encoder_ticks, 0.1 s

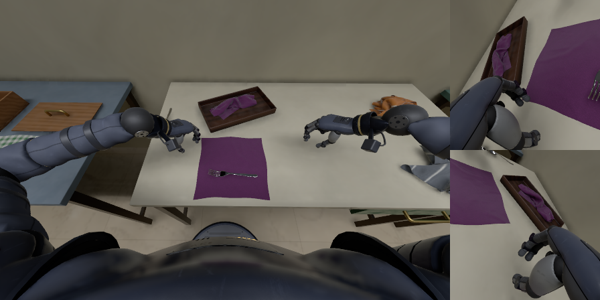R joints 80 89 -92 118 101 -40 -25, 445 -325 954, 6 6 -100, 70 71 9, 30, tips 15 24 124, 24 69 125, 6 69 125, -10 40 66, -21 39 60. L joints 60 58 -72 127 55 -60 30, 448 138 927, -1 0 -100, -76 65 1, 50, tips 15 -14 124, 24 -79 125, 7 -80 126, -10 -40 66, -21 -39 59. Torso joints 703. Base. Head 0 57. Camera 120 1 1400, 54 0 -84, 0 -100 0
2957,3058,1002,3388,3193,1595,1765,30,15,24,124,24,69,125,6,69,125,-10,40,66,-21,39,60,2728,2704,1230,3496,2679,1360,2387,50,15,-14,124,24,-79,125,7,-80,126,-10,-40,66,-21,-39,59,703,0,0,2048,2048,2700

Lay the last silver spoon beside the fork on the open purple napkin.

2957,3058,1002,3388,3192,1594,1765,30,15,25,124,24,68,125,6,69,125,-10,40,66,-21,39,60,2751,2743,1231,3412,2845,1430,2145,52,15,-12,124,24,-81,125,7,-81,126,-10,-40,66,-21,-39,59,703,0,0,2048,2048,2700
